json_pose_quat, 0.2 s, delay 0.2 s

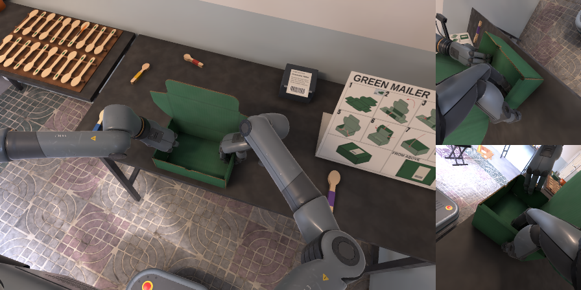R 600 -107 812, -5 -7 -100, -9 99 -7, 3, tips 17 37 122, 24 56 122, 6 56 124, -13 54 120. L 575 120 842, 42 19 -89, -1 98 20, 35, tips 17 -7 124, 24 -58 125, 6 -59 125, -12 -33 95. Base. Camera 209 -184 1659, 45 15 -88, 32 -95 0
{"right": {"position": [0.600, -0.107, 0.812], "rotation": [0.026, 0.045, -0.998, 0.035], "gripper": 0.003, "thumb": [0.017, 0.037, 0.122], "index": [0.024, 0.056, 0.122], "middle": [0.006, 0.056, 0.124], "ring": [-0.013, 0.054, 0.120]}, "left": {"position": [0.575, 0.120, 0.842], "rotation": [0.214, 0.015, 0.971, 0.102], "gripper": 0.035, "thumb": [0.017, -0.007, 0.124], "index": [0.024, -0.058, 0.125], "middle": [0.006, -0.059, 0.125], "ring": [-0.012, -0.033, 0.095]}, "base": [0.000, 0.000, 0.000]}

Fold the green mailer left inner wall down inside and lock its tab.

{"right": {"position": [0.601, -0.109, 0.808], "rotation": [0.028, 0.044, -0.998, 0.036], "gripper": 0.000, "thumb": [0.022, 0.066, 0.108], "index": [0.023, 0.036, 0.112], "middle": [0.006, 0.051, 0.121], "ring": [-0.013, 0.049, 0.118]}, "left": {"position": [0.576, 0.122, 0.833], "rotation": [0.212, 0.011, 0.974, 0.077], "gripper": 0.033, "thumb": [0.017, -0.006, 0.124], "index": [0.024, -0.054, 0.123], "middle": [0.006, -0.059, 0.124]}}
